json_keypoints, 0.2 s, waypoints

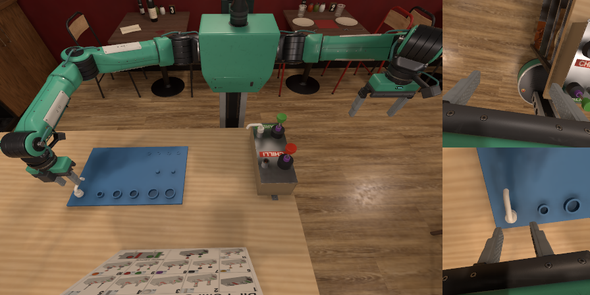R 636 -605 114, 0 1 -100, -6 100 1, 42. L 502 399 317, 0 0 -100, 0 -100 0, 110. Base. Camera 987 -63 758, -62 -1 -79, -1 100 -1
{"right": {"points": [636.3, -606.1, 234.1, 638.2, -636.1, 113.9, 634.4, -573.9, 114.4]}, "left": {"points": [501.7, 399.1, 437.3, 501.6, 334.3, 317.3, 501.5, 464.3, 317.4]}, "base": [0.0, 0.0, 0.000]}

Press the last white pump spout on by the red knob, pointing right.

{"right": {"points": [639.8, -616.1, 223.8, 641.4, -646.8, 103.7, 639.7, -584.4, 104.0]}, "left": {"points": [501.7, 399.3, 437.3, 501.6, 334.3, 317.3, 501.4, 464.3, 317.3]}, "base": [0.2, 0.0, 0.000]}
